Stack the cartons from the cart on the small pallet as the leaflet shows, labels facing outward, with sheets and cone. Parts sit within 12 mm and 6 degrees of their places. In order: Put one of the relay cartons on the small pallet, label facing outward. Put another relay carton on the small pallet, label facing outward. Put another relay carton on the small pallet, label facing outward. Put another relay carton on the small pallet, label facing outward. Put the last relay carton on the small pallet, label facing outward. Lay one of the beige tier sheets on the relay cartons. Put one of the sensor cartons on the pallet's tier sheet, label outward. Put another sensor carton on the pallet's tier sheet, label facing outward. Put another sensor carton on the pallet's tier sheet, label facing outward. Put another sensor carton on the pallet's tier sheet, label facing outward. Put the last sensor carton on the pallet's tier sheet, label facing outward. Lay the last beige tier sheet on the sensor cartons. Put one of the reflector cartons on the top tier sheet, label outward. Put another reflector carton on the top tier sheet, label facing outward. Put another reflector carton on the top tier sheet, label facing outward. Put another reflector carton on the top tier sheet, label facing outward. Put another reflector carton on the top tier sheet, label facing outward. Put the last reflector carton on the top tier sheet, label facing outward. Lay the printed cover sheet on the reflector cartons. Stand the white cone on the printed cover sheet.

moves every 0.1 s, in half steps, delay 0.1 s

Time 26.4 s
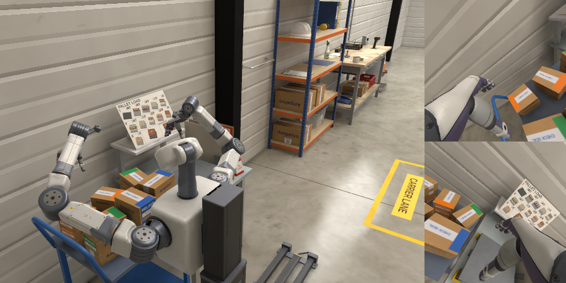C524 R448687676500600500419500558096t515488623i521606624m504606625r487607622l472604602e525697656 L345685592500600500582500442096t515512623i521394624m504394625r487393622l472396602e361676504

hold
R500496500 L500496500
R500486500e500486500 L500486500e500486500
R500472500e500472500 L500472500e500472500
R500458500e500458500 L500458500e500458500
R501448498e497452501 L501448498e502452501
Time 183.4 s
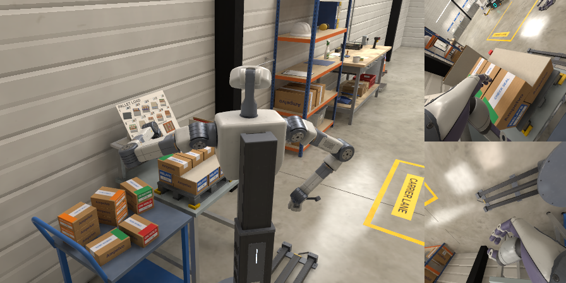C524 R621789677514517598498599483015t515532624i524562625m507562625r490540566l479539560e663695649 L429731709492599510418499443096t515528614i522379615m504378616r487378612l472382591e402682612

L384534433498490499500
L391554437499490502500
L396568441499490502500
L402578445499488502500
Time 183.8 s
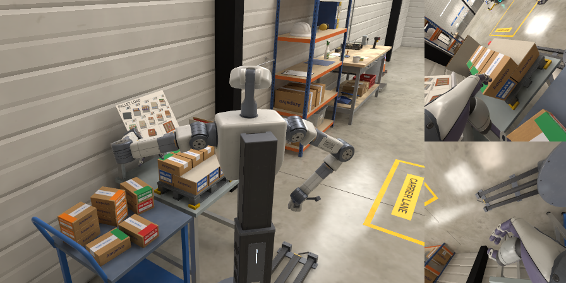C524 R622789677514517598498599483015t515532624i524562625m507562625r490540566l479539560e663695649 L406737695491599509422499437096t515528614i522379615m504378616r487378612l472382591e399671600

L414578449500490500500
L434570462500492500500
L457558474
L481534488499498502500
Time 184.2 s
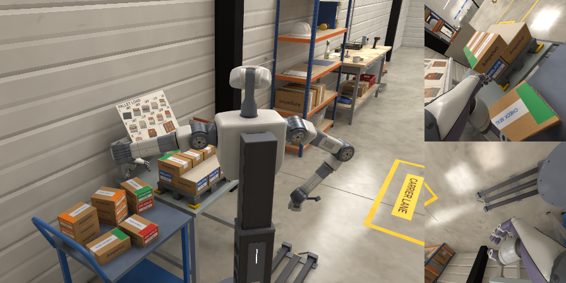C524 R621789677514517598498599483015t515532624i524562625m507562625r490540566l479539560e663695649 L389752685491599508427499432096t515528614i522379615m504378616r487378612l472382591e399673598

hold
hold
hold
L500500500
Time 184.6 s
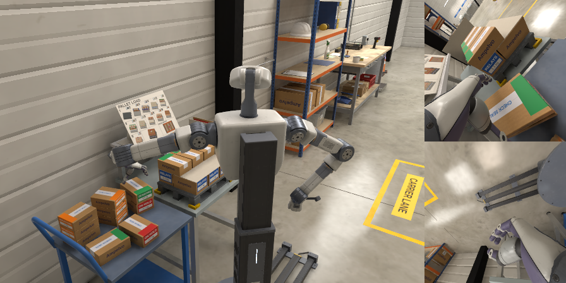C524 R622789677514517598498599483015t515532624i524562625m507562625r490540566l479539560e663695649 L387757684490599508427498431096t515528614i522379615m504378616r487378612l472382591e400675598

L500512500
L500532500
L500548500
L500554500
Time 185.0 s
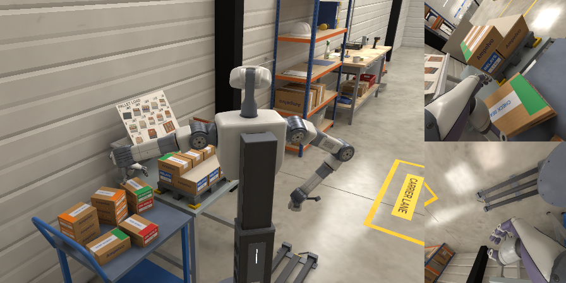C524 R622789677514517598498599483015t515532624i524562625m507562625r490540566l479539560e663695649 L387759684490599508427498431096t515528614i522379615m504378616r487378612l472382591e401677599

L500550500500498500500
L500548500
L500534500
L502518501
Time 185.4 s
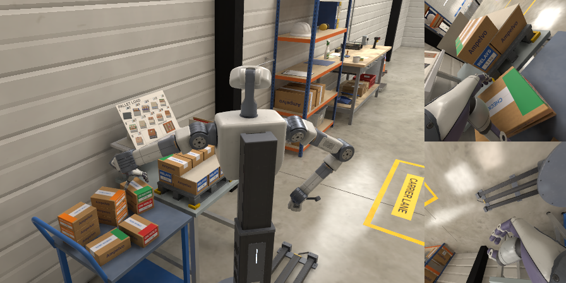C524 R621789677514517598498599483015t515532624i524562625m507562625r490540566l479539560e663695649 L386769684490599507428498431096t515528614i522379615m504378616r487378612l472382591e403685601

L500504500
hold
Lt500495503i500505504m500506504r500505504l500504503
hold
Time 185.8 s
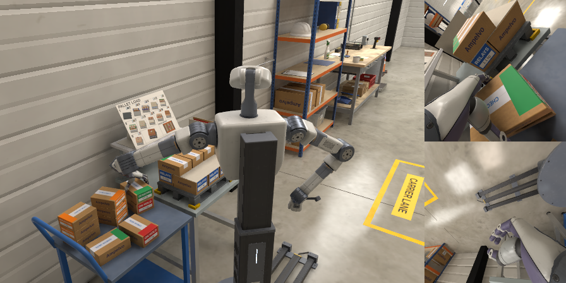C524 R622789677514517598498599483015t515532624i524562625m507562625r490540566l479539560e663695649 L387771684490599507428498431096t515528614i522379615m504378616r487378612l472382591e403686602

Li500505504r500505504l500503503
Lt500500501i500507504m500505503r500506504l500502503
Lt500503497i500502500m500505503r500506504l500503503
Lt500503497i500501500m500505503r500507503l500505504
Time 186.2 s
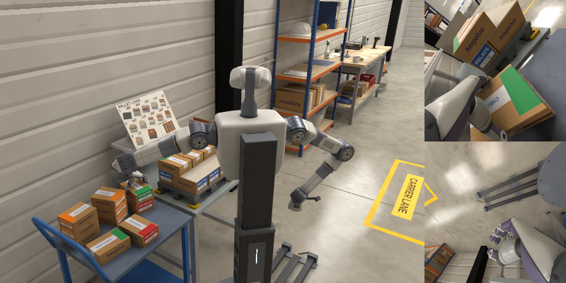C524 R622789677514517598498599483015t515532624i524562625m507562625r490540566l479539560e663695649 L387771684490599507428498431096t515524617i521385619m504386621r487385617l472386595e403686601

Lm500505503r500507503l500506504
Li500499500m500505503r500506502l500509506
Lm500505503r500499500
Lt500490505i499506502m500503500r500501500l500499500
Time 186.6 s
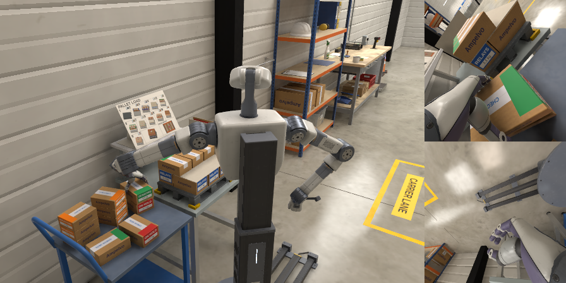C524 R622789677514517598498599483015t515532624i524562625m507562625r490540566l479539560e663695649 L387771684490599507428498431096t515524615i522384618m504391624r487391620l472396603e403686602

Lt500478508i499513504m500506500r500503501
Lt501467509i499518505m500510500r500505501
Lm500513501
Li500516505m500515502r500507502l499499500
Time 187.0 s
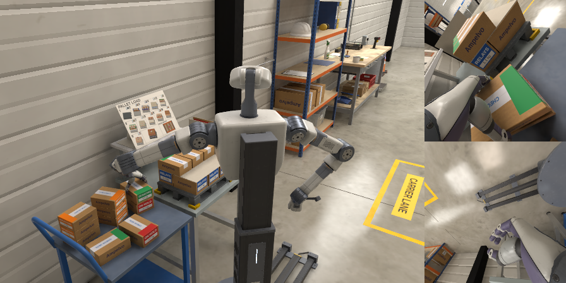C524 R622789677514517598498599483015t515532624i524562625m507562625r490540566l479539560e663695649 L386771684490599507428497431096t515516620i521389620m504391624r487391620l473396603e403686601

L502502501501500498500
Lm500515502
hold
L502500501
L502484501t500476504i499516505m500516502
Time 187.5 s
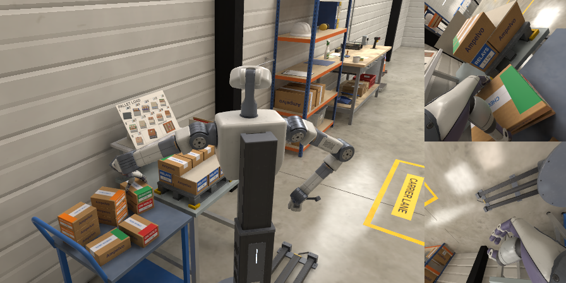C524 R622789677514517598498599483015t515532624i524562625m507562625r490540566l479539560e663695649 L386771684490599507427497431096t515515621i521389620m504391624r487391620l472396602e403686602

L505464503501500498500
L513436506503508499500
L524412510503518499500t496478503i500518505r501507502
L538390514503530499500
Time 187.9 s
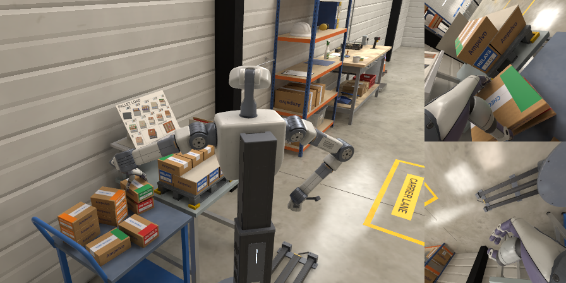C524 R621789677514517598498599483015t515532624i524562625m507562625r490540566l479539560e663695649 L387766684491599507426498433096t518514621i521388620m504390624r487391620l472396602e402682600

L549378516501536498500t494478503r501508502
L558374512500542500500
L564376507498542499500t493479503m501518502
L570380501500542500500
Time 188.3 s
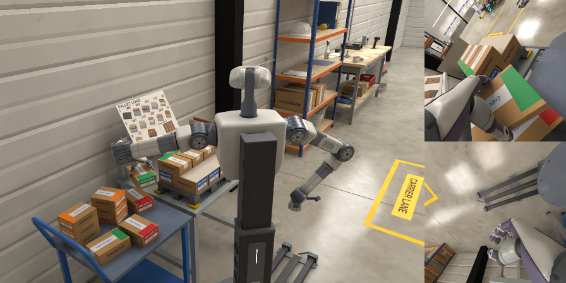C524 R621789677514517598498599483015t515532624i524562625m507562625r490540566l479539560e663695649 L396744687492599510413498452096t518515622i521388620m504390624r487391620l472396602e399671599

L578386496500540500500t493480502
L586406497500538500500
L593428501498536499500
L608454508499538497500t493481502i500518505r501509503
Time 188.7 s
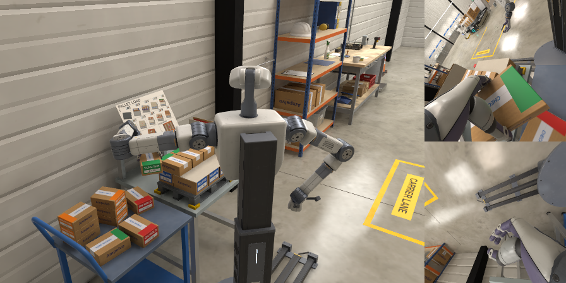C524 R621789677514517598498599483015t515532624i524562625m507562625r490540566l479539560e663695649 L411723687495599512403498477096t517515622i521388620m504390624r487390620l472396602e398666600

L621472513499540497500
L631488517498540499500
L634494519500540500500m501519502r501511503
L638498519500542500500
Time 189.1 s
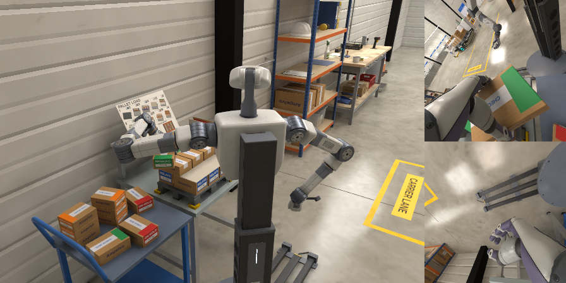C524 R621789677514517598498599483015t515532624i524562625m507562625r490540566l479539560e663695649 L434717689498599512400498504096t516515622i522388620m504390624r487390620l472396602e400675608

L635498522501544498500
L631504527499544497500
L622512530499544497500t495481503i500519506r501512503
L603526535500538500500
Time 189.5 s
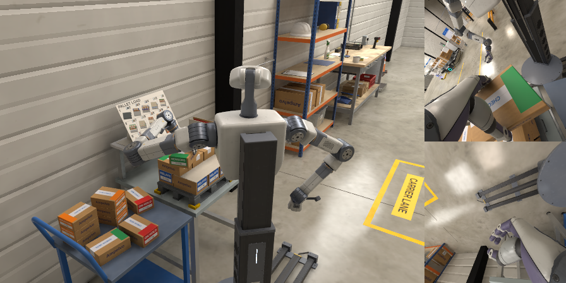C524 R621789677514517598498599483015t515532624i524562625m507562625r490540566l479539560e663695649 L461717693502599512406498533096t516515622i522388620m505390624r488390620l472396602e408688627

L580536538500534500500
L552540534500524500500
L532536529501518498500
L513520517
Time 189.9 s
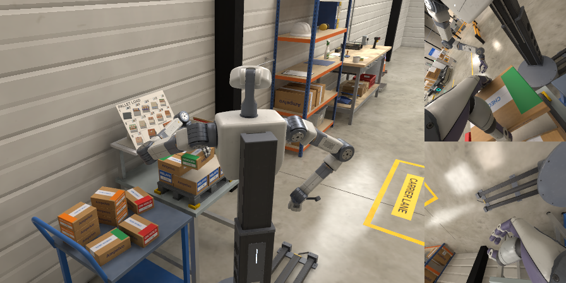C524 R622789677514517598498599483015t515532624i524562625m507562625r490540566l479539560e663695649 L478724701505599511416498554096t515517621i522389621m505391625r488391621l472396602e419695644

hold
hold
hold
Lt496479503i499517504
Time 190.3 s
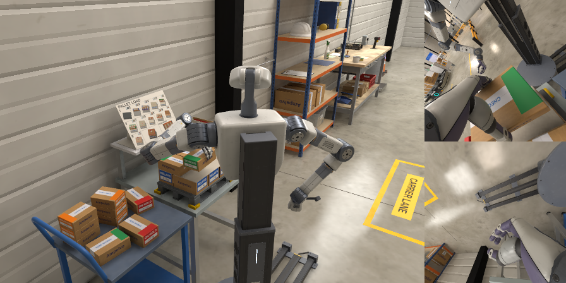C524 R621789677514517598498599483015t515532624i524562625m507562625r490540566l479539560e663695649 L479727703506599511418499557096t516517621i522389621m505391625r488392621l472396602e421696646

L500500500
L500518500499502502500
L499538502496502502500
L499554502496502502500
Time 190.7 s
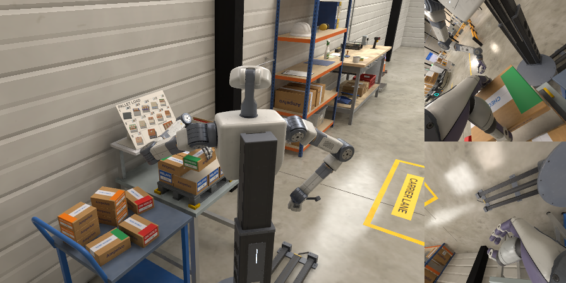C524 R621789677514517598498599483015t515532624i524562625m507562625r490540566l479539560e663695649 L479729703506599511418498557096t516516621i522390620m505391625r488391621l472396602e422697646

L496558502496500502500
L496556502498500503500
L497548501498502503500
L500538500t496479503i499517505r500511503
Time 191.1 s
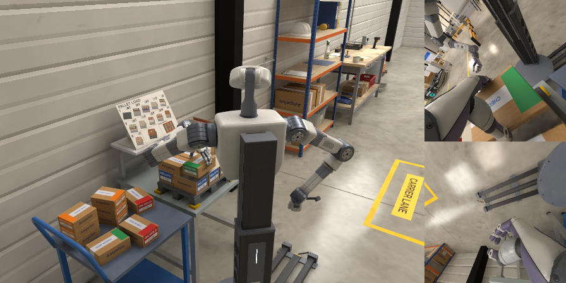C524 R621789677514517598498599483015t515532624i524562625m507562625r490540566l479539560e663695649 L479740704504600508418498558096t517516621i522389620m505391625r488391621l472396602e424700646

L500530500t497484503i499512504m501514502r500508502
L500518500t499495502i500504502m500505501r500503501
Lt499501499i500499499m500499499r500499499l500499499
Lt499503498i500498498m500497498r500497498l500497498
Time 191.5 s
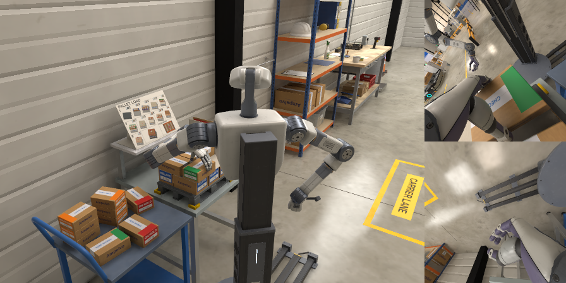C524 R622789677514517598498599483015t515532624i524562625m507562625r490540566l479539560e663695649 L479747704503600508419498559096t517517621i522388620m505390625r487391621l472396602e425702645

Lt499502498i500496497m500495497r501496497l500495496
Lr501496498
hold
Lt500501499i500500501m500497497r500496498l500496498
